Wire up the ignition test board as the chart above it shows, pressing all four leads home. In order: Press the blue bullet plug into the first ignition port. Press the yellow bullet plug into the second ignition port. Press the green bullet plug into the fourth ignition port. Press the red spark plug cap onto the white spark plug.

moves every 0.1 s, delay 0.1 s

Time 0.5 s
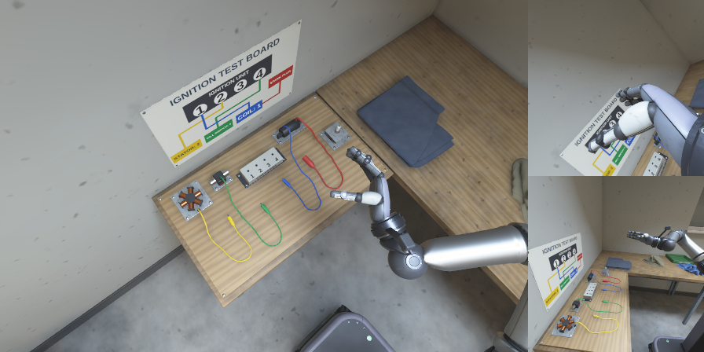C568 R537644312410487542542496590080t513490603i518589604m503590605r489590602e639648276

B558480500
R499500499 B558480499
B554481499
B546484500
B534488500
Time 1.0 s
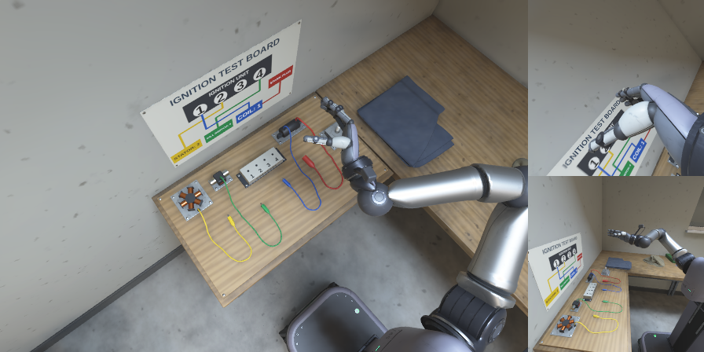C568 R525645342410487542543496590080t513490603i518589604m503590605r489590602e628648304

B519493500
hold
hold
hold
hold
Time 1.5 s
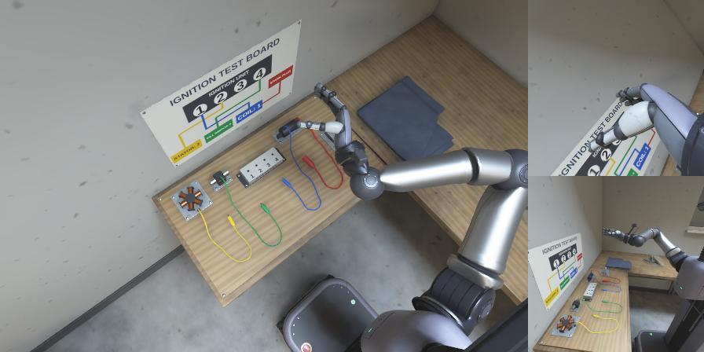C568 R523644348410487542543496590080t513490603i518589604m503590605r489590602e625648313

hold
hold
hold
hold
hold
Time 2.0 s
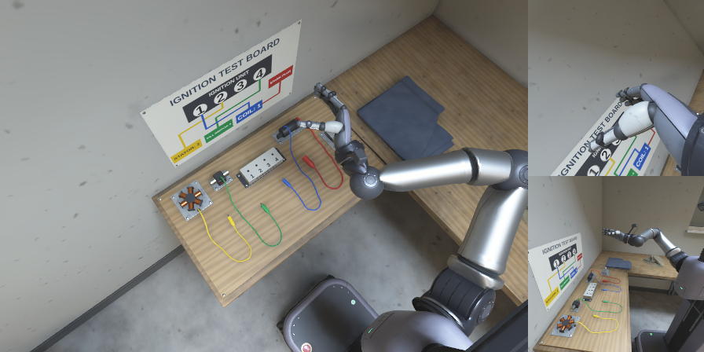C568 R523645348410487542543496590080t513490603i518589604m503590605r489590602e625648313

Ri498500500m500490501r500495501
Ri497500500m500463490r500472498
Ri496500500m501451469r501448478
Ri497500500m502463462r502454460
Rm501483471r501475458
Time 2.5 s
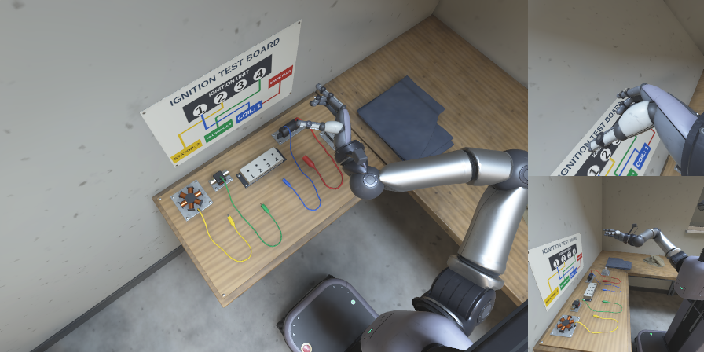C568 R523645348410487542543496590065t513490603i514589604m504545586r491547591e624648313

hold
Rm500498494r501499490
Rm500500496r500500496
Rt500507501i499493501
R499498499501500499500t500510499i499489497r500500499
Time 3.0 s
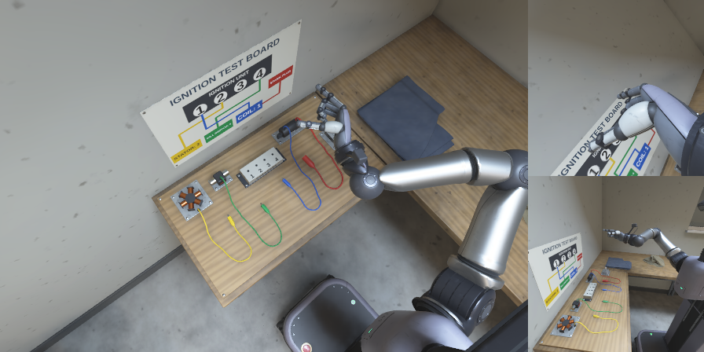C568 R523645348410487542543496590060t513490603i513589604m505537563r492534556e624648313

R499500499505498495500t500512494i500487491
R498507499512493486500t500512488i500488487
R497517498519488477500t500511488i501490490
R496527498525484470500t501512492i501490495
R496534497529481466500t501511497i501490499
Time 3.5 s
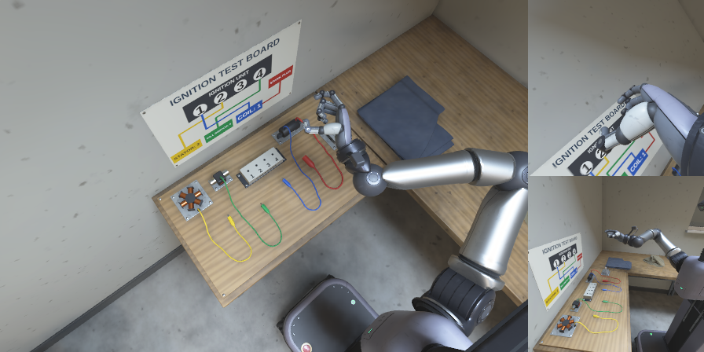C568 R522647348407494536537483592033t513507594i513569593m505537563r492534555e627650313

R495540497530479465500t501508499i501495500
R495541496530477465500t500503499i500495500
R494543497530476466500i500497500
R494543497529474466500
R494544497529473467500t500502500
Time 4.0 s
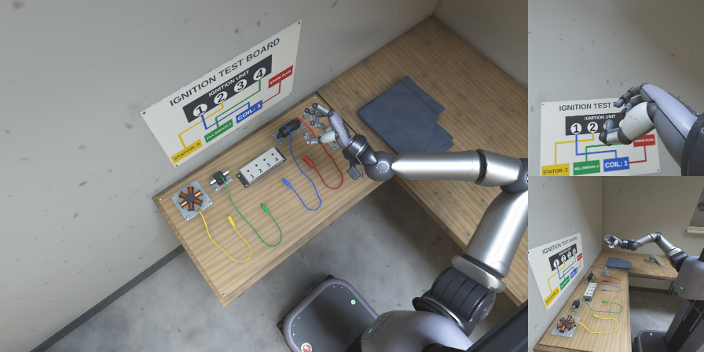C568 R520664347406531512489438577017t514518590i514559592m505537563r492534555e636657313

R494545496528473468500t500501500i500498499
R494546496528472470500t501508498i502491497m501500498r500500499
R495546497528472471500t500501500i500498500m501500500r500499500
R496547499528472472500t500501501i499502501r500500501e489537515
R497548500529472473500i499505501m500500501r500500501e483528514
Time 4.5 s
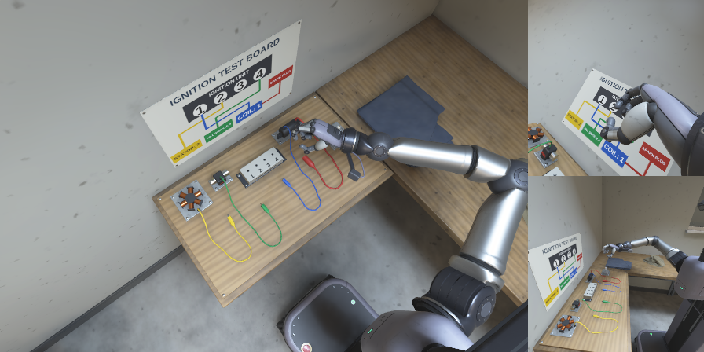C568 R518680345422562499443429542010t514522589i515553590m505537562r492534555e636665316

R496549498529470475500e478518513
R494551496530469476500i500501500
R494553496531468477500
R494556496533468479500
R495559496534468480500
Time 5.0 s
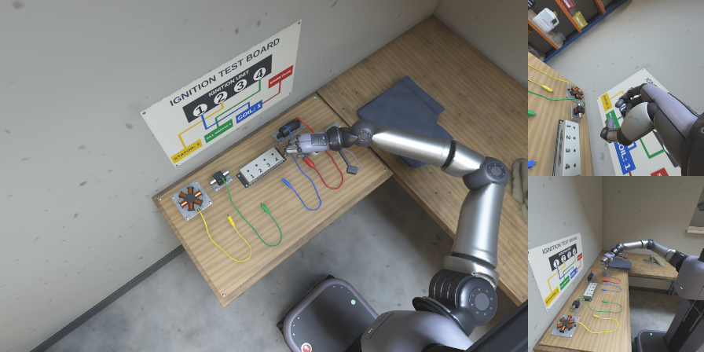C568 R517703345450587505414452482013t514521591i514558591m505537562r492534556e628673321

R495564495534470483500
R495568495532472485500
R495568495528477488500
R496563495522483491500
R497552496515489495500
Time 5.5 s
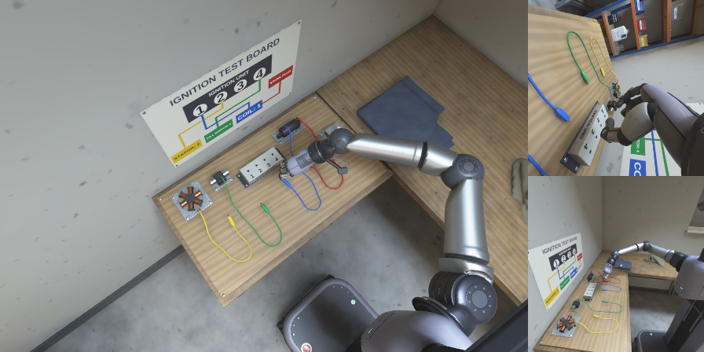C568 R516728345463589527424487437013t514521591i514558591m505537562r492534556e617676324

R498538497
R499525498
hold
hold
hold
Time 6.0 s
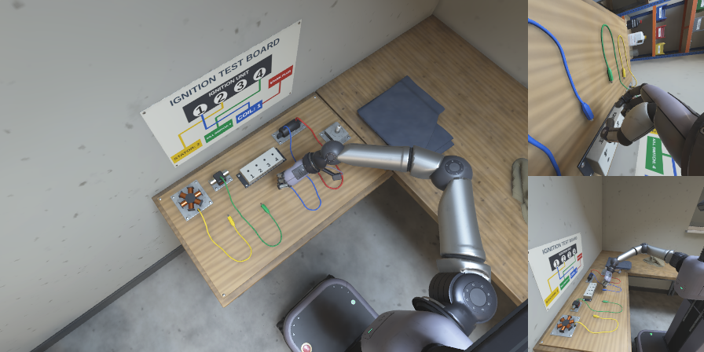C568 R515741344464587533428496431013t514521591i514558591m505537562r492534556e612680325

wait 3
R500499498
R500498498
hold
hold
R499499498
hold
hold
R500499499
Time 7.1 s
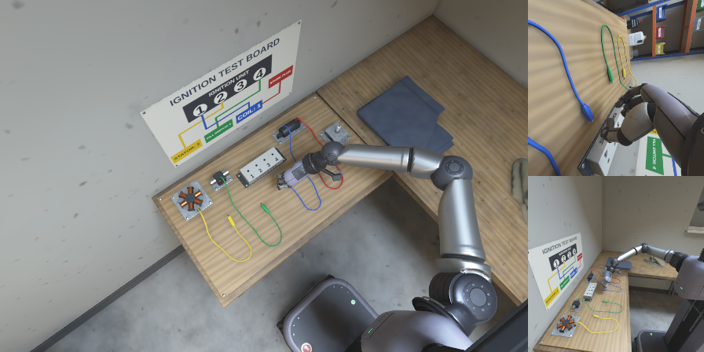C568 R515741344464587533428496431013t514521591i514558591m505537562r492534556e612680325

R501500499
R504501499500502500500
R507505498e508503499
R508511498500503500500e507507500
R507518498
R504525498
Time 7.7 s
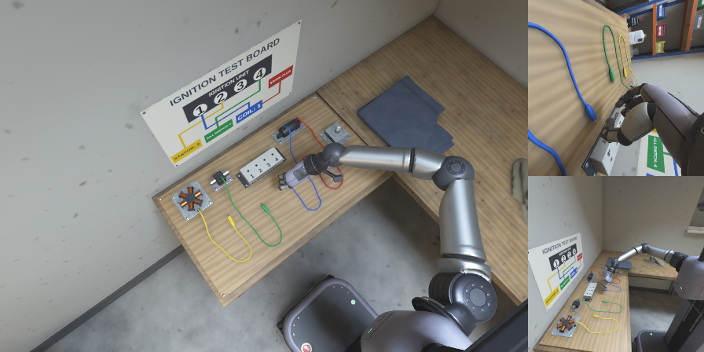C568 R517743344464587533427496432013t514521591i514558591m505537562r492534556e614681325

R502527499
R501525499
R500519499
R500511499
hold
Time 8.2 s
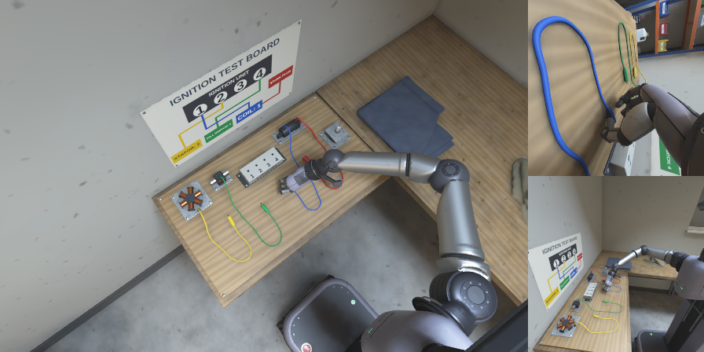C568 R518752344465587533426496433013t514521591i514558591m505537562r492534556e614685325

hold
hold
R500500499t501505500i500495500
R500499499
R500498499i500495500
Ri501495500
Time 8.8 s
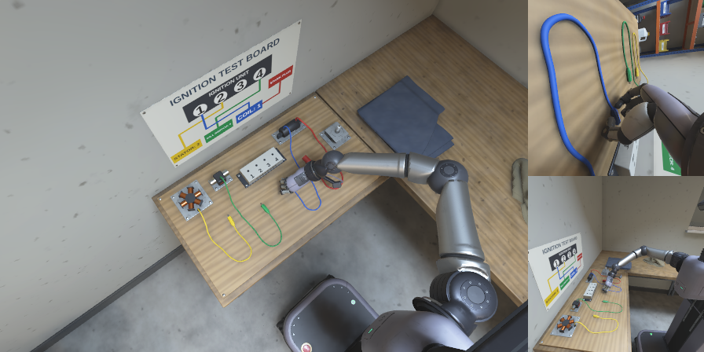C568 R518753344465587533426496433008t514524591i515555592m505537562r492534556e613686325

Ri501495500
Rt500501500i500495500
Rt500502500i500499500
R499498499t500500499i500499499r500500499
R499491499t501503497i501496497m500500498r500500498
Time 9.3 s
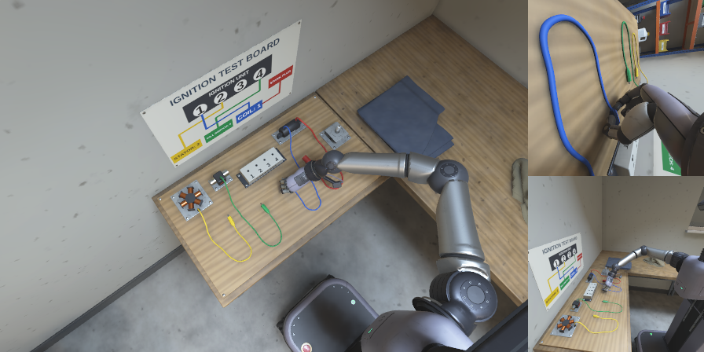C568 R518753343465587533426496433004t514526591i515549592m505537562r492534556e613686325

R497483500499502500500t501506496i501493496m500500497r500500497
R492472501493507502500t501506497
R485466503484514504500t500506498i501493497m500500497r500500498
R479467505474522506500r500500498
R476472507466528508500t500507498m500500497r500500498
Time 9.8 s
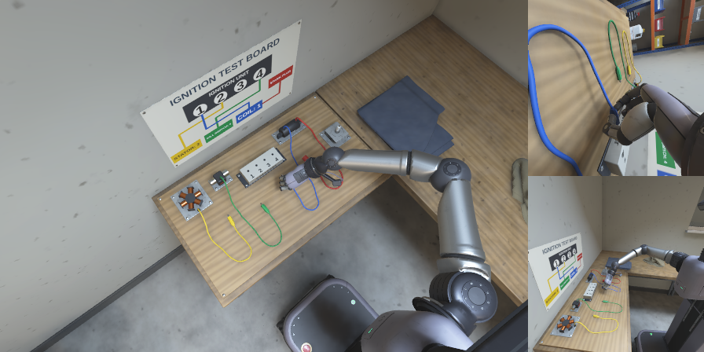C568 R516747344465589530422491438003t515527590i515548591m506537559r492534553e613683325

R475478507461533510500r500500498
R475483507459534511500
R476485507458535511500m500500497r500500498
R476486508458535511500
R477488507457535511500
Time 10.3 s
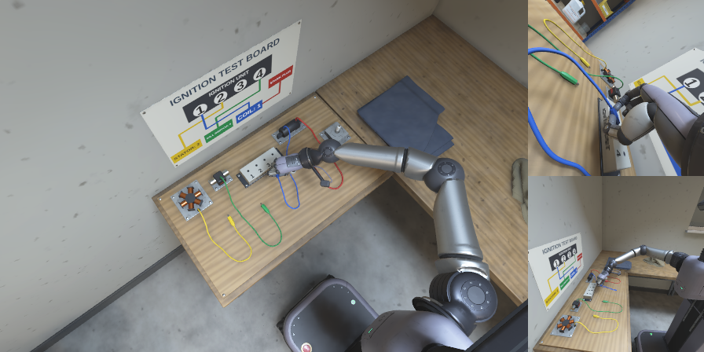C568 R507738346460592499409461486003t514527590i515548592m506537556r492534550e610684325

R477488507457535511500m500501498r500501498
R477490507457535510500
R477490507458535510500
R476492507458535510500
R476494507458535510500r500501499
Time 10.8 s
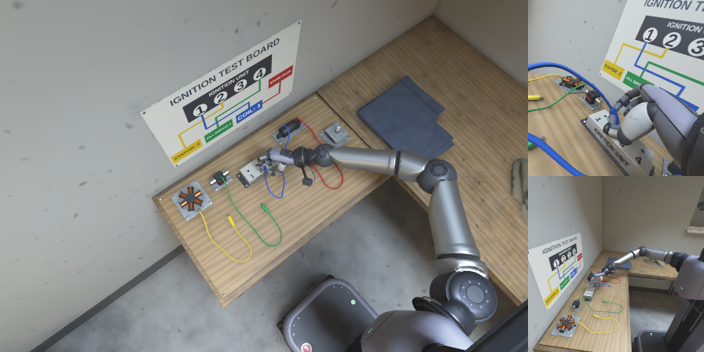C568 R497733348441576472424461552003t514527590i515548592m506538553r492535547e606686325

R475497506459535510500
R476501506461533509500
R479507504469526507500
R483512503477519505500
R489514501487511503500
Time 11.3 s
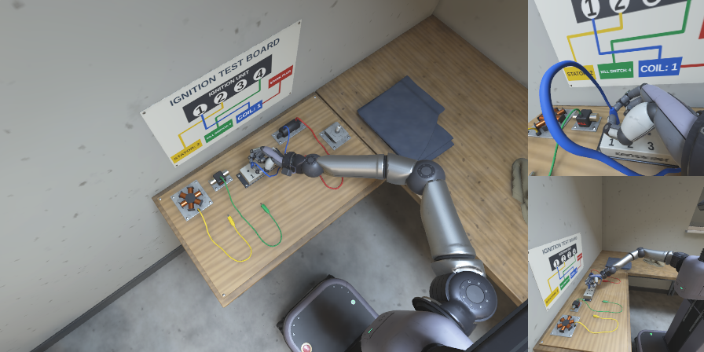C568 R487732351420551469461494592003t514527590i515548592m506538553r492536546e599688325

R494511500
R497507499
R499503499500501500500
hold
hold
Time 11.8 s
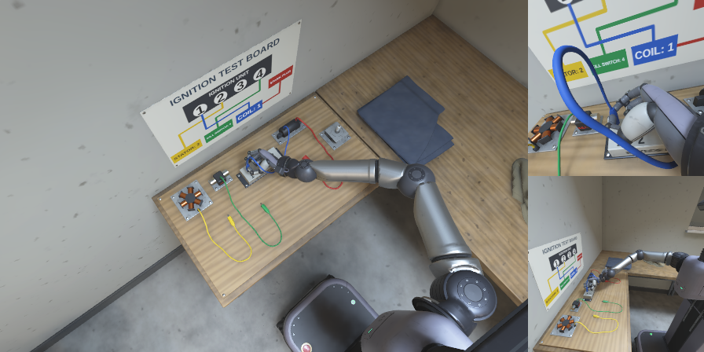C568 R484736351415545471470504595003t514527590i515548592m506538553r492536546e596692324

hold
R500501499503499499500
R500504500505498499500
R500506500505498499500
R500506499503498500500
R500506499
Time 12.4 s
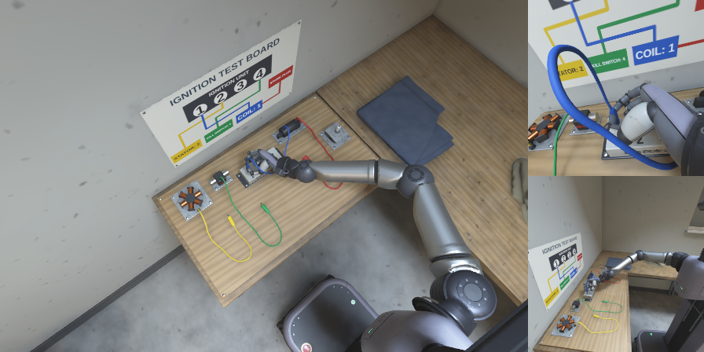C568 R484737352416547472469500595003t514527590i515548592m506538553r492536546e596693324

R500505499
hold
hold
R499501499
hold
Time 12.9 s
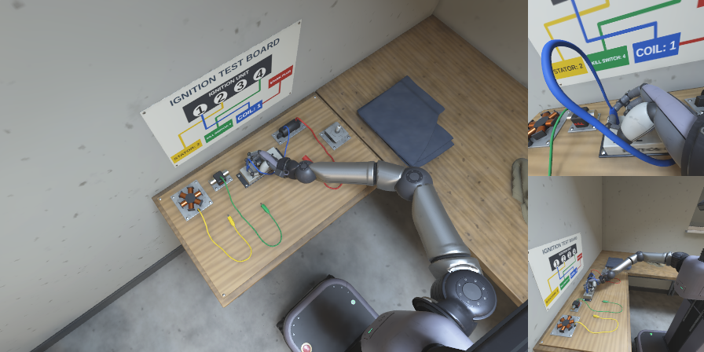C568 R484739352416547472468499595003t514527590i515548592m506538553r492536546e596695323

hold
hold
hold
R500500498501500500500t502512494i503488492m500500501r500500501
Rt502519489i504482487
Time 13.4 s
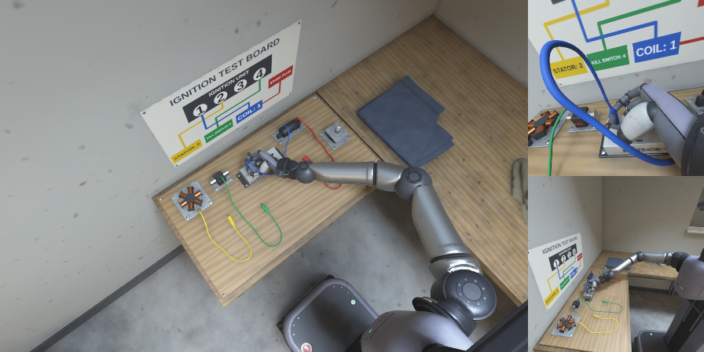C568 R484739352416547472468499595003t514527590i515548592m506538553r492536546e596695323

R500503497t503521488i505481485
R500506498t503521487i505480485
R500509498m500500499
R500511498
hold
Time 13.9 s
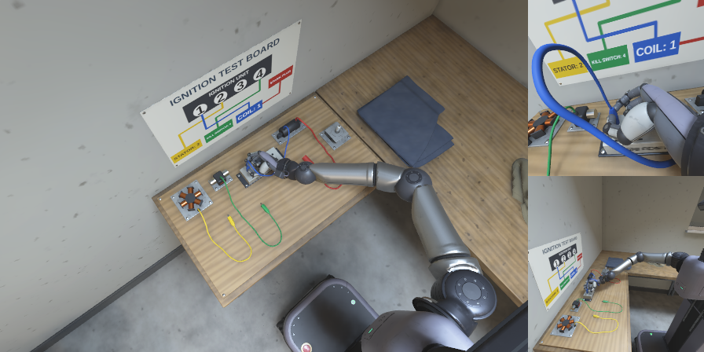C568 R484740352416547472468498595003t515527590i515548591m506538553r492536547e596696323

R500508498
hold
hold
hold
R500507498
R500508498
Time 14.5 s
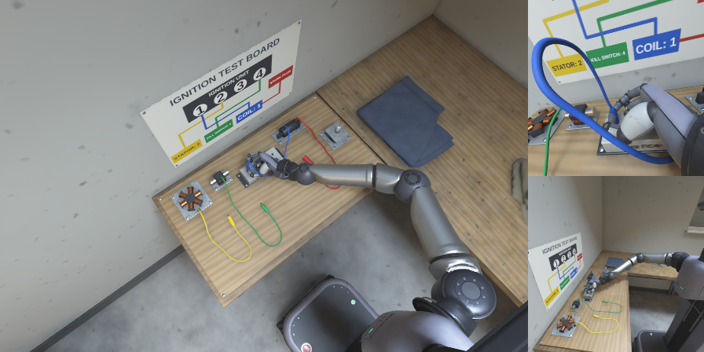C568 R484741352416547472468498595002t516528590i515548591m506538552r492536547e596698323

hold
hold
R501505497
R501502497
R501499498
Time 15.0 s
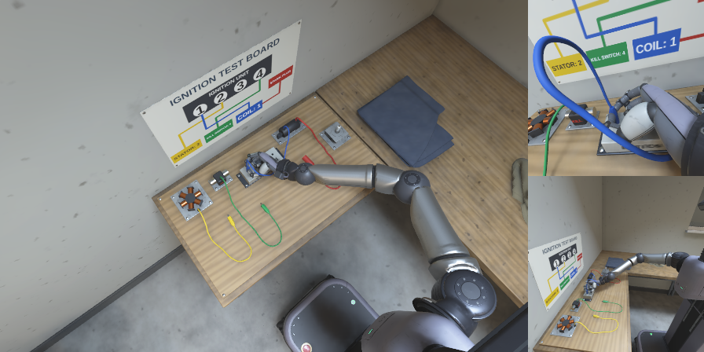C568 R484742352416547473468498595002t516528590i516548591m506538552r492536547e596698323

R501496498t500516491i503483489
Rt500506497i501494497
R501496498t500499500i500501500
Rt501498500i500502500
R502497499t501500500i500500499
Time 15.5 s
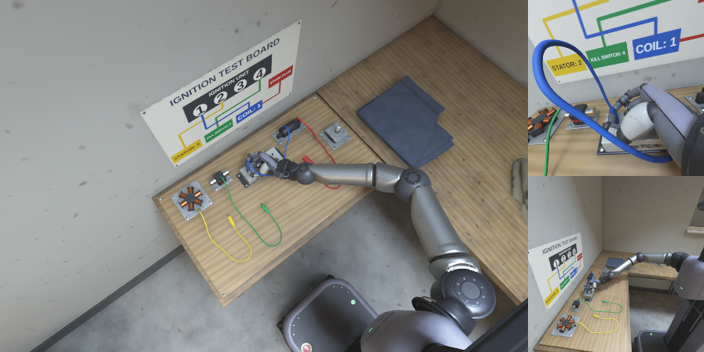C568 R484741352416547472468499595003t516528590i516549592m506538552r492536547e596697323

R506495501t501499500i500500499
R512490503t500494500i499506500m500500501r500500501
R518477505501499499500t499493501i499510500m500499505r500499504
R522462506502498499500t498496500i499507500r500498505
R518446504506495497500m500500505r500498505
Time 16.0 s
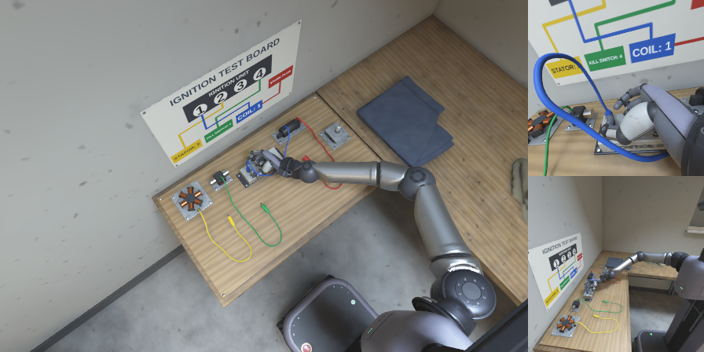C568 R487739352416547472468499595011t516522591i515555592m506537554r492535549e599694324

R512437499511491495500m500500505r500499504
R503437492519486492500t499500500r500500503
R495442485525481490500m500500503
R489455477530477488500
R485466470534473486500
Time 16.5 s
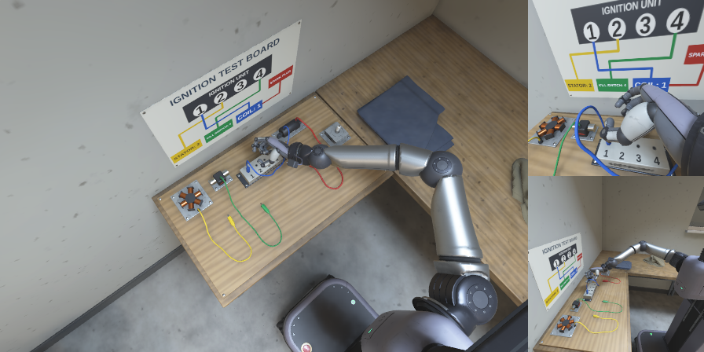C568 R491717352424557470455486588014t514521591i514558592m506537561r492534555e603672324

R482479465536471485500
R480487461538469485500
R479493459538469485500
R480497458539468485500
R480500457539468485500
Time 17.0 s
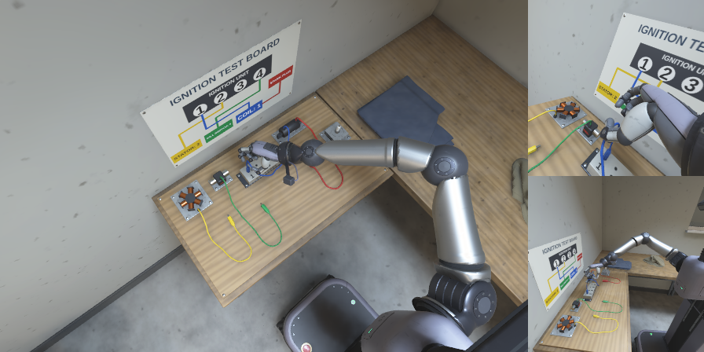C568 R485709339447582479422463551014t514521591i514558592m506537562r492534555e593655319

R481504457538468485500
R481509457538468486500
R482515458537468487500
R483526459536469487500
R484536461535471488500
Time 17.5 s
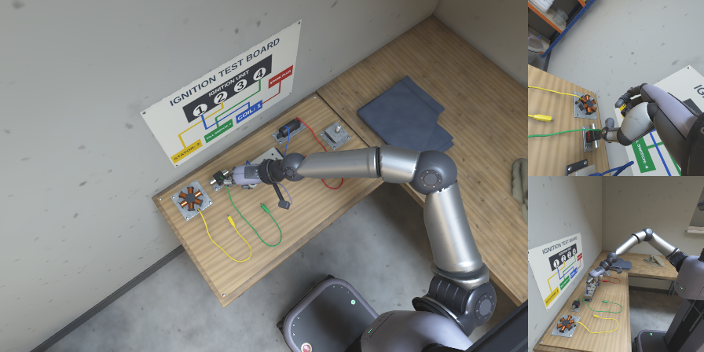C568 R479712324468594508405468494014t514521591i514558592m506537562r492534555e581647311

R486550464532474490500
R488558469527477492500
R492560476520483494500
R494554483513488496500
R497542490
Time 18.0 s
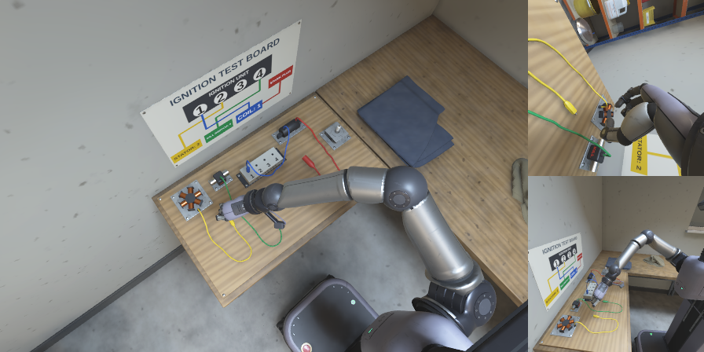C568 R473730312472589536412492453014t514521591i514558592m506537562r492534555e566650303

R498528494503497499500
R500516497
hold
hold
hold
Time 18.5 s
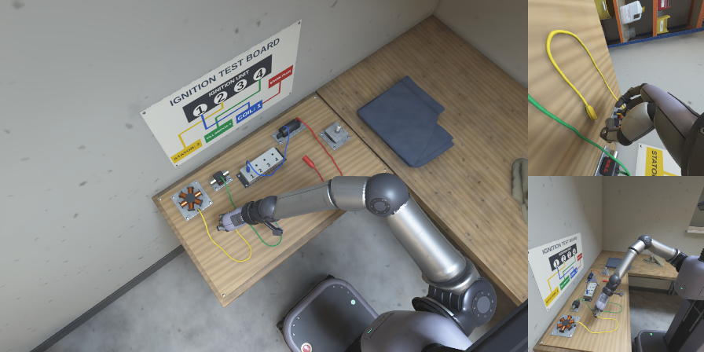C568 R473742310472587540415496448014t514521591i514558592m506537562r492534555e561656302

hold
R500506500
R501513500
R501520500
R501523500
R501523499
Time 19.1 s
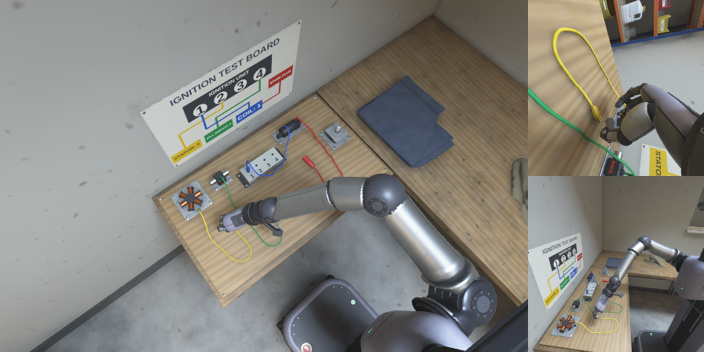C568 R473744310472587540415496448014t514521591i514558592m506537562r492534555e560658303

R501521499
R501516499
R501512499
R500507499
hold
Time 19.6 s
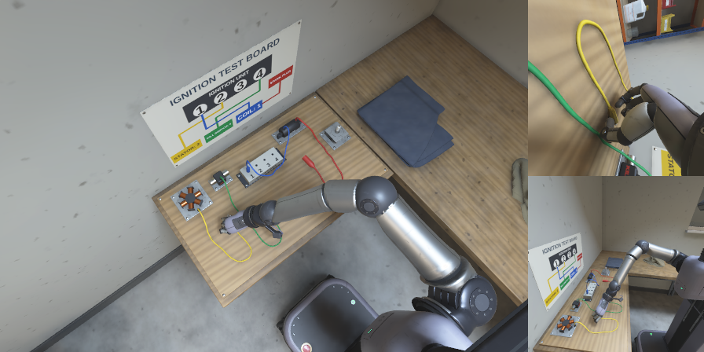C568 R473752310472587540415496448014t514521591i514558592m506537562r492534555e558664304

hold
hold
R500500500t501504500i500496500
R500499500t501505500i500495500
Ri501495500
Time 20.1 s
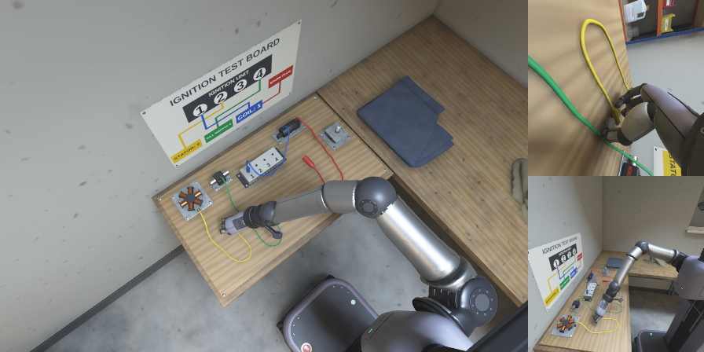C568 R473753310472587540415496448011t514522590i514556592m506537562r492534555e558664304

Ri501495500
Ri500495500
R500499499t500501500i500495500
Rt500502500i500495500
R500498499t500499500i500499500
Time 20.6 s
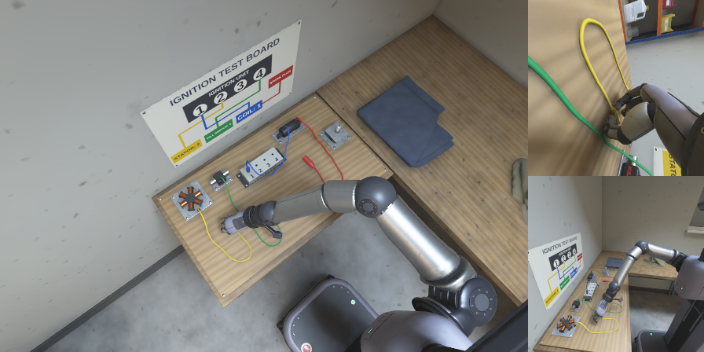C568 R473753310472587540415496448004t514526590i515549592m506537562r492534555e558664304

R501491500t500502499i500498498
R501480501500501500500t501505498i501495497m500500497r500500498
R502460504498502500500t501506497i501495497
R503442507495504501500t500502499i500498499r500500497
R505428513490508502500t500501499m500500497
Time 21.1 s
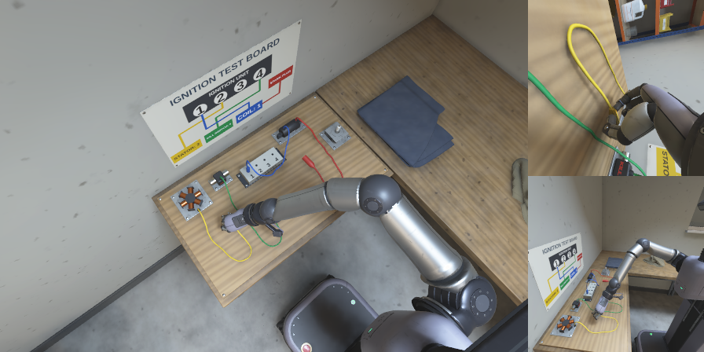C568 R473746311473588540414496449003t515527590i515548591m506537559r492534553e559660303

R507423518485512502500r500500498
R509425524478517503500t500503499i500497499m500500497r500500498
R511432529473520504500
R512444535469524506500
R514456540466527507500t501504499r500501499
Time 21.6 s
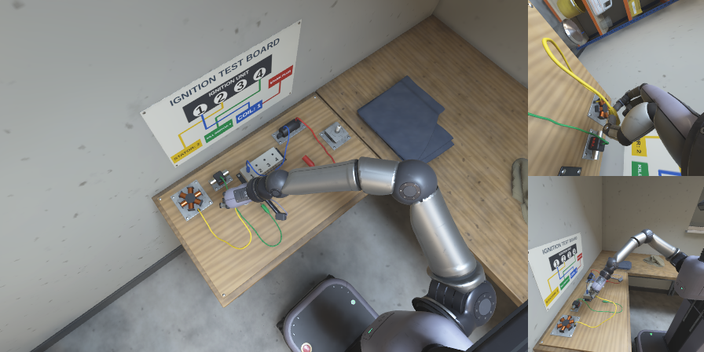C568 R476719319475594522406483469003t514527590i515548591m506537556r492534550e572648307

R515469542464529508500
R516479544462531509500
R517486544461531510500
R518491544461532511500
R519494543461531511500
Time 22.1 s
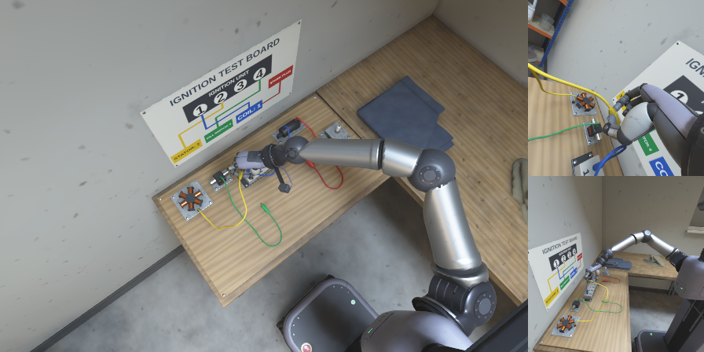C568 R481709333468594489406469515003t515527590i515548592m506537556r492535550e584651314

R519497542461531512500
R518502540462530512500
R517507537462530512500
R516519533463528512500
R514530527465527512500
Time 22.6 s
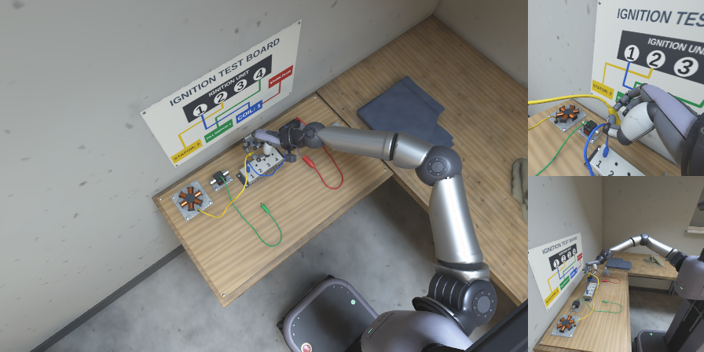C568 R488708350441571461430480569003t515527590i515548592m506537556r492535550e593659320

R511546520470523511500
R508558513475519509500
R505561506483513506500
R503556502
R501542500
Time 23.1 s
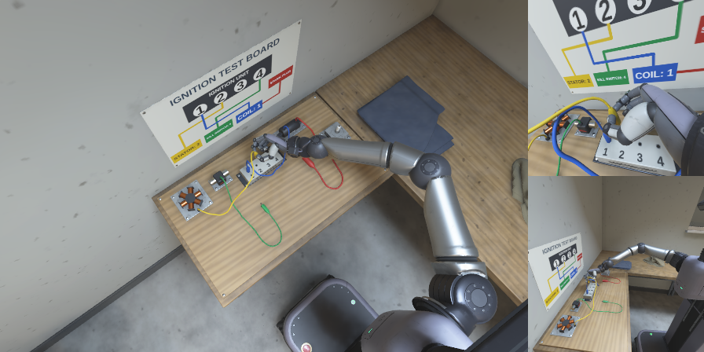C568 R491724356423548457452501588003t515527590i515548592m506537556r492535550e598677325

R501529499499501501500
R500516498
hold
hold
hold
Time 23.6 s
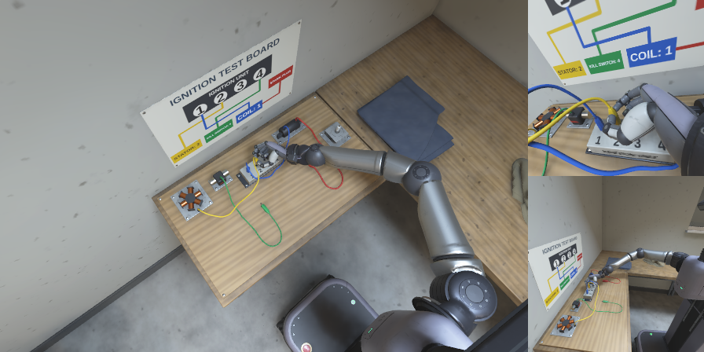C568 R491736357421545458454504589003t515527590i515548592m506537556r492535550e598689324

hold
hold
R498501499500499506500
R498503499501497512500
R499505500501497514500
R501505501501498512500
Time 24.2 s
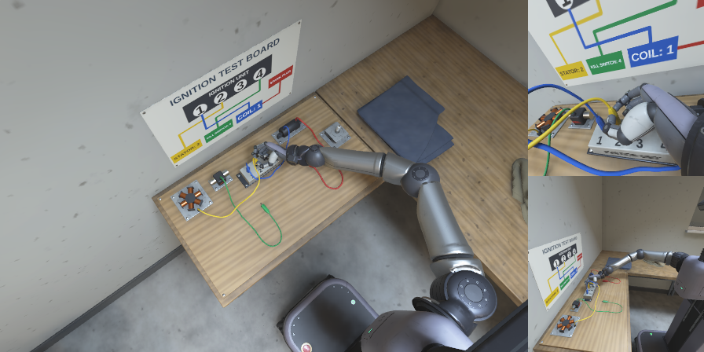C568 R490736356421543457453502588003t515527590i515548592m506537556r492535550e599693324

R501505501501499508500
R500505500
R500506499500500502500
R500505499500500500500
R500504499502500496500
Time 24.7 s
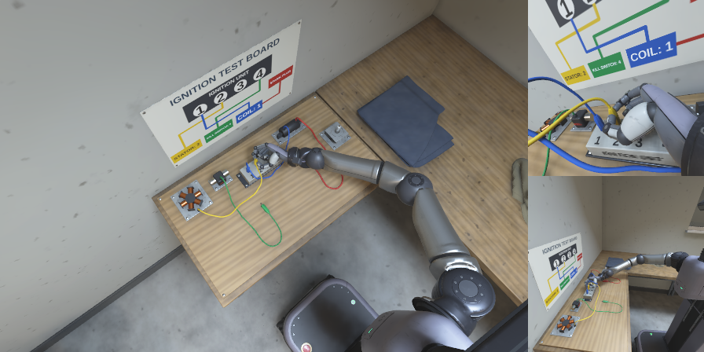C568 R490738357417533455451495587003t515527590i515548592m506537556r492535550e599702322

R499501499504500492500
R499500499506500488500
R500500499507500487500
hold
R501500500503500494500
